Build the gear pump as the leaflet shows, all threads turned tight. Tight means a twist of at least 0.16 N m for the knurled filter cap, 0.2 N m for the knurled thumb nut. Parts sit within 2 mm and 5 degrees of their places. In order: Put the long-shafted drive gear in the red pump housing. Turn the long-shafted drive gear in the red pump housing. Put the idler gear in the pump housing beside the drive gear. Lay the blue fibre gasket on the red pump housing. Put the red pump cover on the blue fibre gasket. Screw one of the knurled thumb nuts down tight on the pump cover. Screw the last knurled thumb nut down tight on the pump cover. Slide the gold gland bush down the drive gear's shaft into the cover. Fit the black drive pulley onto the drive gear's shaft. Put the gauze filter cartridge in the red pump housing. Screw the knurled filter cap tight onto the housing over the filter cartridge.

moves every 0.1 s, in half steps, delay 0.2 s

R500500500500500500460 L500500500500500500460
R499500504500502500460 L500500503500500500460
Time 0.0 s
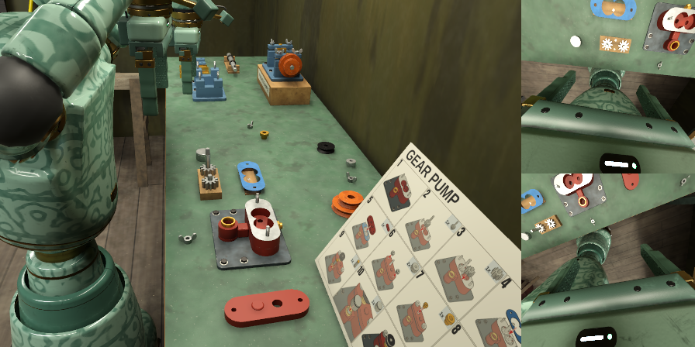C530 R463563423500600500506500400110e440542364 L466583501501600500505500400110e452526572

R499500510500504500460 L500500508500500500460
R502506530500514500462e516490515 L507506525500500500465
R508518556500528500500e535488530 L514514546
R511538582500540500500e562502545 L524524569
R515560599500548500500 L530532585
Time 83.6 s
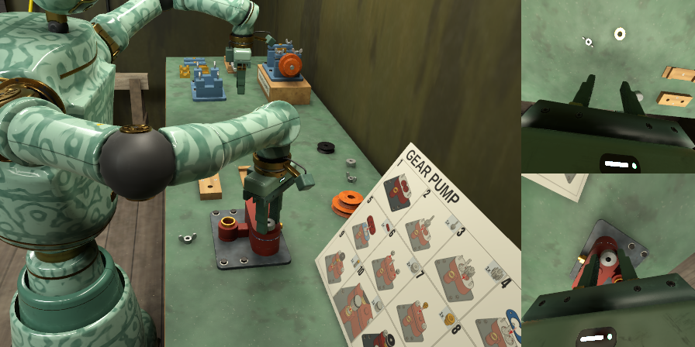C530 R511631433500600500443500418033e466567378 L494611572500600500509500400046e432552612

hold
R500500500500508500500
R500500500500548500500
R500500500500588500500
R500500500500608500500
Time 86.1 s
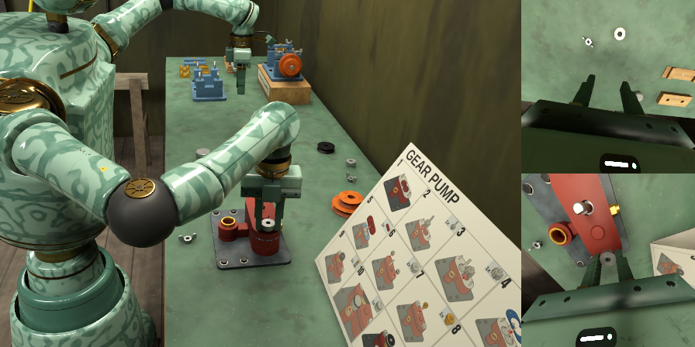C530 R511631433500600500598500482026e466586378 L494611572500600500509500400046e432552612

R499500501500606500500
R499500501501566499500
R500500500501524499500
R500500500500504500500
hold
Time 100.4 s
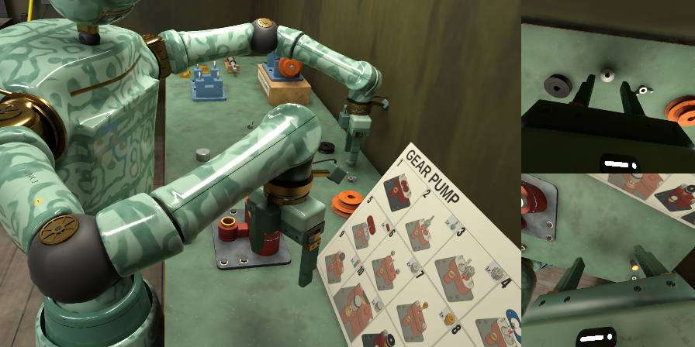C530 R514613385500600500569500428090e457578346 L573643530500600500506500400046e508570558

L500508500
hold
hold
hold
L499498501500498500460
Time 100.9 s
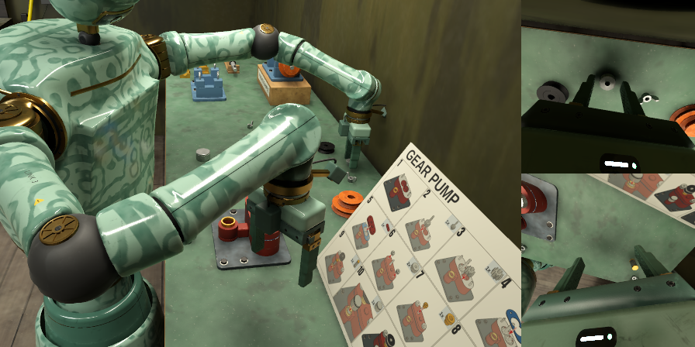C530 R514613385500600500569500428090e457578346 L573646530500600500506500400046e508572558

L499498501500498500460
L497500500500500500464
L499500499
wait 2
L500494500
L499486499e499486499
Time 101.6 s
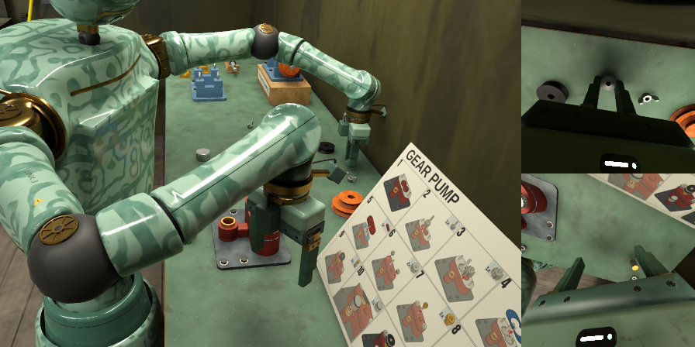C530 R514613385500600500569500428090e457578346 L573646530500600500507500400026e508572558

L490466490500498500500
L480446481
L463434466500494500500
L450430451500492500500e484464520
L439436440500490500500
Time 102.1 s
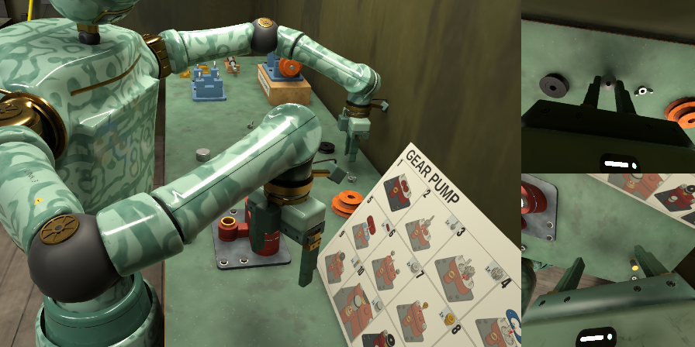C530 R514613385500600500569500428090e457578346 L570638528500600500508500400026e506565560

L433446432499490501500
L431464430500490503500
L430480429500490503500
L430492432499490501500
L430496432499490501500
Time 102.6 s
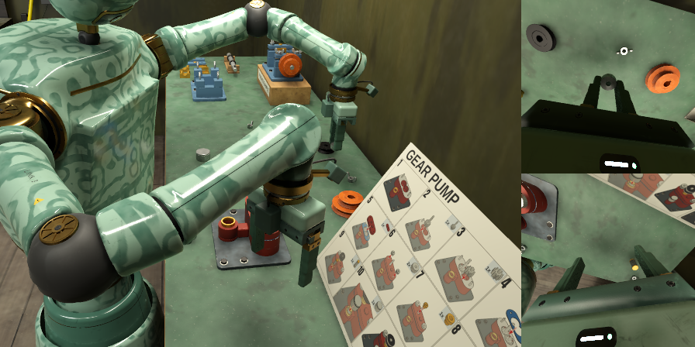C530 R514613385500600500569500428090e457578346 L555625513501600500516500401026e503557562

L431498430500490500500
L430500429500488500500
L430500429499488501500
L431498430499490501500
L431498430500490500500
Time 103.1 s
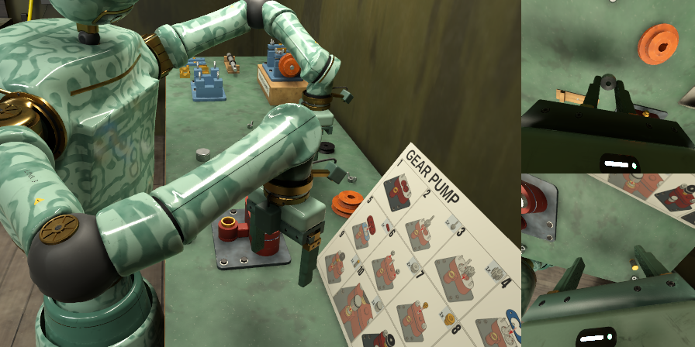C530 R514613385500600500569500428090e457578346 L535625492501600500527500404026e505550555

L431498430500490500500
L433498432499490501500
L434498433499490501500
L440498441500490500500
L447500448500492500500
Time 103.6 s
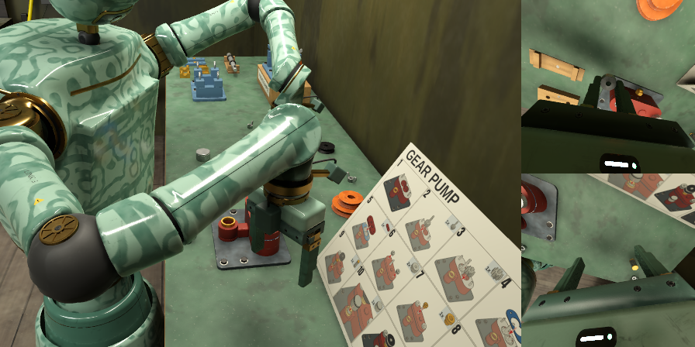C530 R514613385500600500569500428090e457578346 L517625474500600500536500407026e507543539

L460500460499494501500
L472502471499496501500
L484502485
L491502495
L496500499
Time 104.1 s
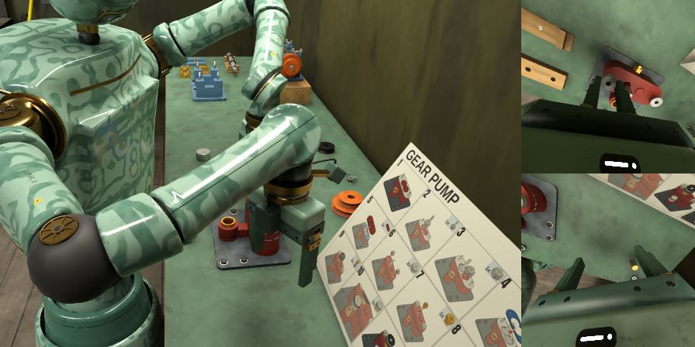C530 R514613385500600500569500428090e457578346 L506625463500600500541500409026e507540529

hold
hold
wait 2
L503500500
L503502500
L501508499
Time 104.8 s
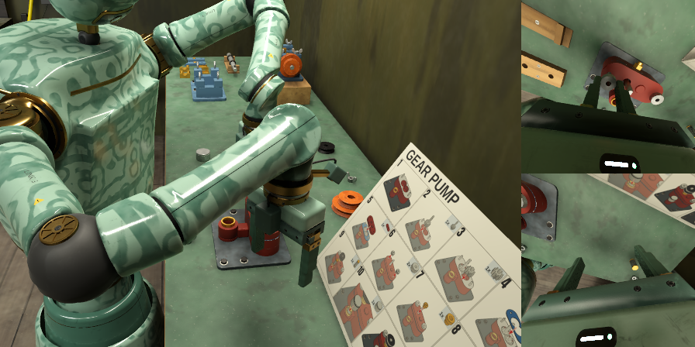C530 R514613385500600500569500428090e457578346 L506625462500600500541500409026e507540529

L500512500
L500516500
L499516501
L499514501
L499508501
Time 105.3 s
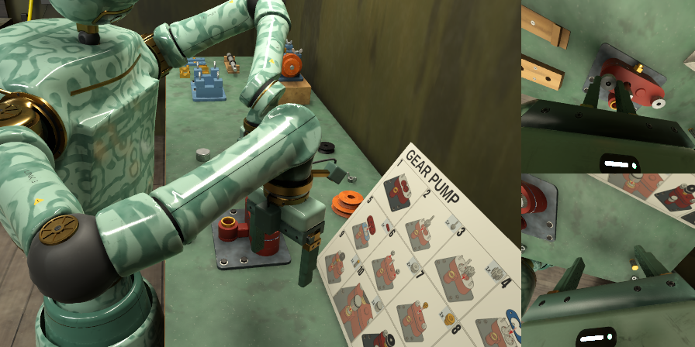C530 R514613385500600500569500428090e457578346 L506629462500600500541500409026e508542528

hold
hold
L500504500500542500500
L500504500500586500500
L500504500500606500500
L500504500499608501500
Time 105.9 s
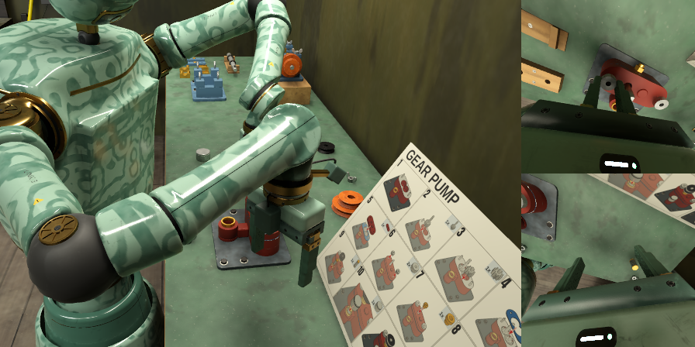C530 R514613385500600500569500428090e457578346 L506630462500600500522500402026e509546529

L499504499499610501500
L500504497499608501500
L500504497499608501500
L498504496499610501500
L498502496497608500500
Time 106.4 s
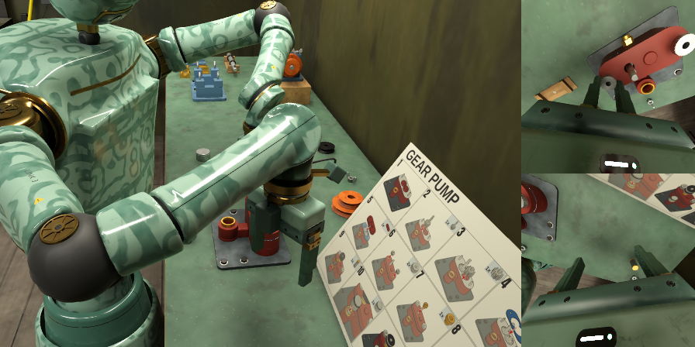C530 R514613386500600500569500428090e457578346 L506630463500600501431500427026e513556532

L498502496497608500500
L497502494499610501500
L496502496499610501500
L496502496499608501500
L494502495499608501500
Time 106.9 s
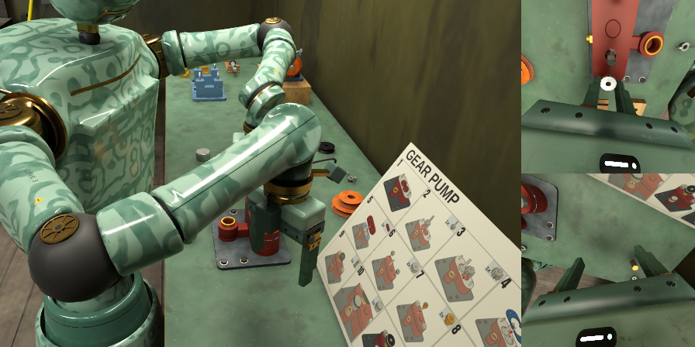C530 R514613386500600500569500428090e457578346 L507630463500600501401500517026e514566534

L494502495499608501500
L493502496497610503500
L493502496499610504500
L493502496500610503500
L493502496499610501500e500548497
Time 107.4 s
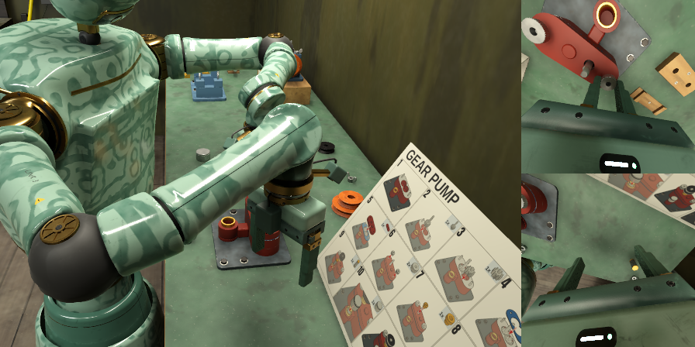C530 R514613385500600500569500428090e457578346 L507630462501600500459500591026e515575534

L493502499499610501500e499550499
L493500499500608503500
L493500499500608503500
L493500499499608504500
L493500499500610503500e494546495
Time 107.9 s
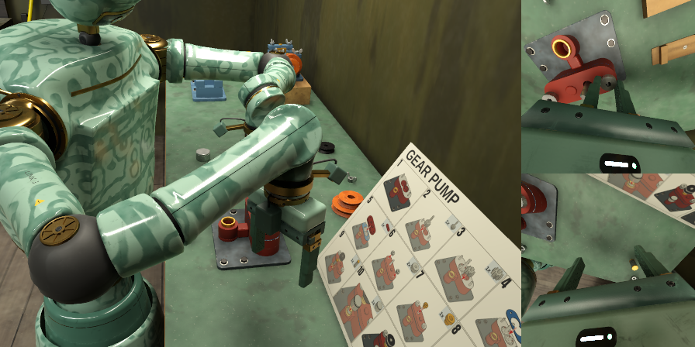C530 R514613385500600500569500428090e457578345 L507630462501600501545499589026e515584534

L494500500500610503500
L494500500500608503500
L494500500499610501500
L496500502499602501500e494526495
L497500500500564503500
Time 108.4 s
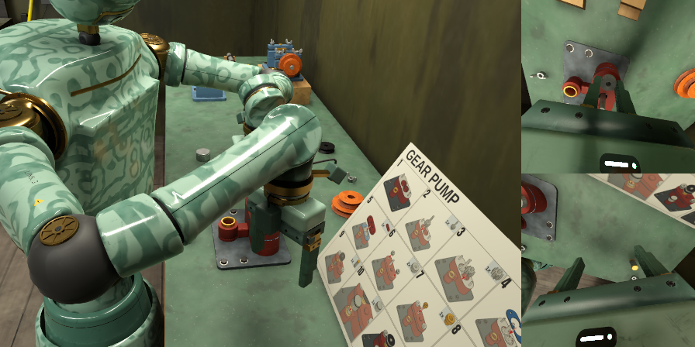C530 R514613385500600500569500428090e457578345 L506630462501600501599499512026e514593532

L497500500500526503500
hold
hold
L497500500500500500510
L497500500500500500507
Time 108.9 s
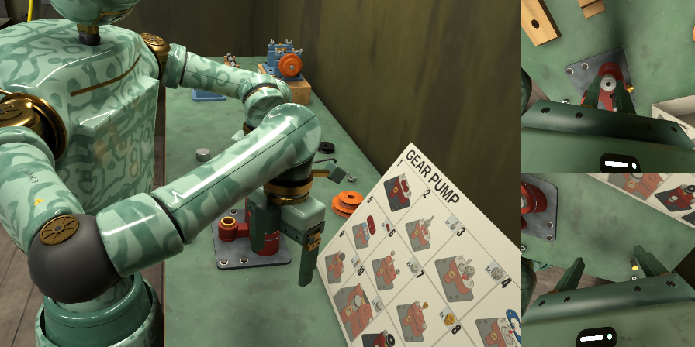C530 R514613385500600500569500428090e457578346 L506630462500600500593500464026e513597531

hold
hold
L499498501500492500500
L499498501500456500500
L499500501500418500500
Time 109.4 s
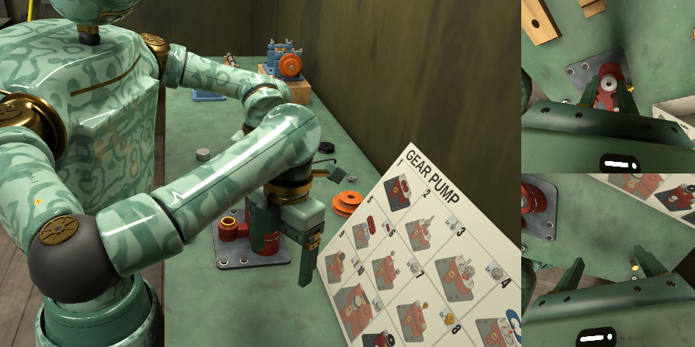C530 R514613385500600500569500428090e457578346 L506630462500600500593500464033e513597531

L500500500500400500500
L500498500500394500500
L499498501500394500500e504464507
L499498501500396500500
L499498501500396500500
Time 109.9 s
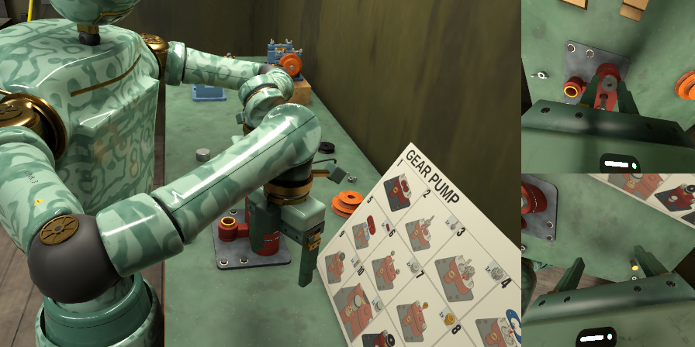C530 R514613385500600500569500428090e457578345 L506630462500600500591500541033e515587533

L500498500501394499500
L499500499501394499500
L497500500500396500500e500470500
L499498501500396500500
L499498501501396499500
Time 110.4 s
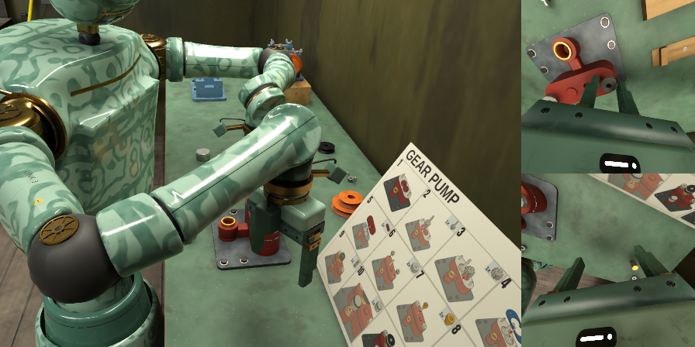C530 R514613385500600500569500428090e457578346 L506630462500600500518500598033e515577534

L500498500501394499500
L499498499500394500500
L500498500500394500500
L499498501501396499500
L499498501501396499500e496466496
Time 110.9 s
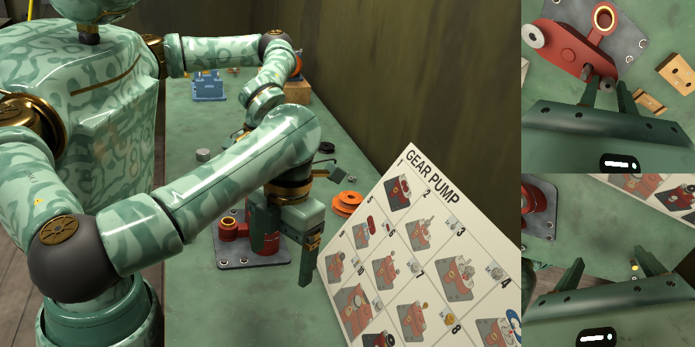C530 R514613385500600500569500428090e457578346 L506630462500600500429500570033e515567534

L497498500500394500500
L499500501500394500500
L500498500501396499500
L500498500501396499500
L497498500500396500500
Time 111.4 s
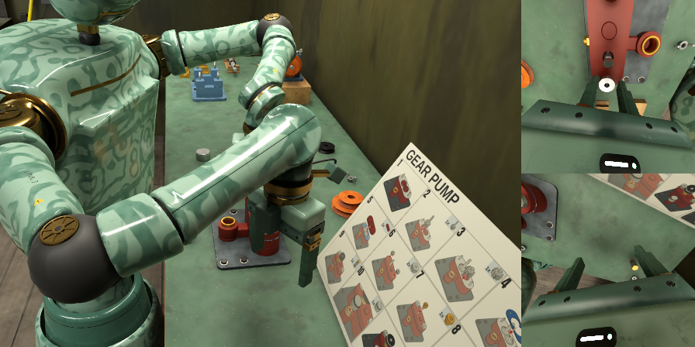C530 R514613385500600500569500428090e457578346 L506630462500600500402500482033e513557532

L499500501500394500500
L499498501500394500500
L500498500500396500500
L499498499501396499500
L500498500501394499500
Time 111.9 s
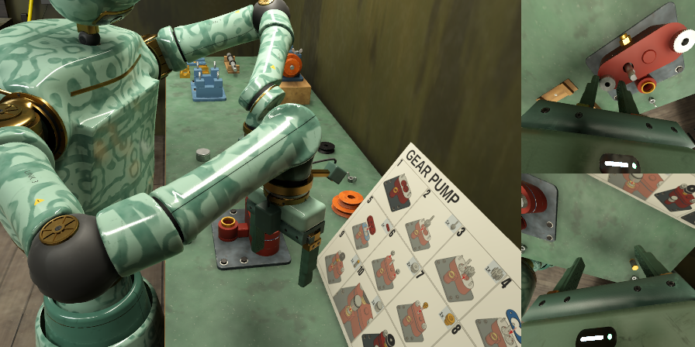C530 R514613385500600500569500428090e457578346 L506630462500600500459500409033e510547529

L499498501500402500500
L499498501500438500500
L500498500500478500500
hold
L497500500500500500467
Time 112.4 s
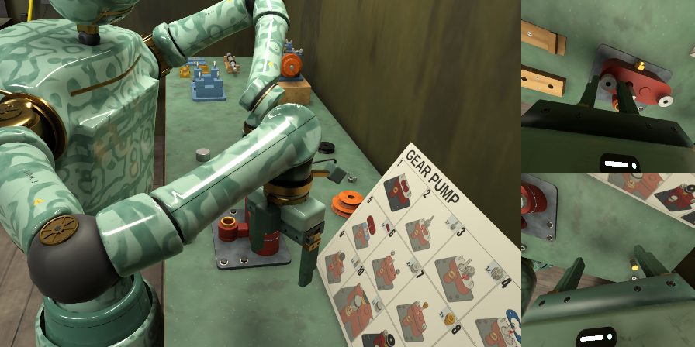C530 R514613385500600500569500428090e457578346 L506630462500600500534500406033e506540526

L497500500
hold
hold
L500498500500508500500
L500500500500548500500
